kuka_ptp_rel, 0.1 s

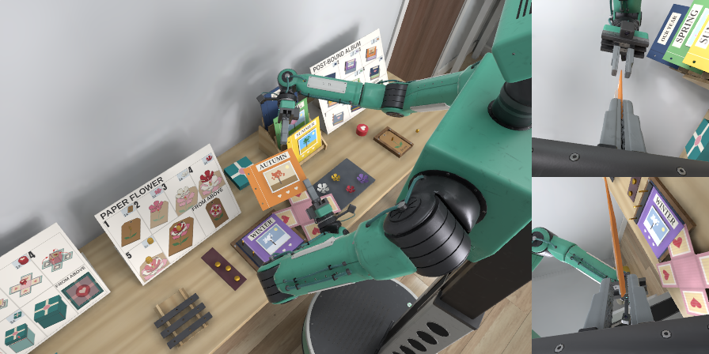R joints 39 18 -37 63 -82 99 -10, 579 -84 1065, -47 76 -44, 29 -34 -90, 17. L joints 34 17 -114 81 93 90 50, 439 -22 1002, 85 -36 39, 27 -34 -90, 1. Torso joints 911. Base. Camera 112 671 2068, 34 -48 -81, -80 -60 1

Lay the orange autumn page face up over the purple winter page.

R: PTP_REL {A1 -0.53, A2 2.23, A3 0.48, A4 1.78, A5 -0.53, A6 -0.07, A7 -2.89}
L: PTP_REL {A1 -0.11, A2 0.63, A3 -0.68, A4 1.10, A5 0.84, A6 0.65, A7 -0.48}
L: GRIP(0.0)
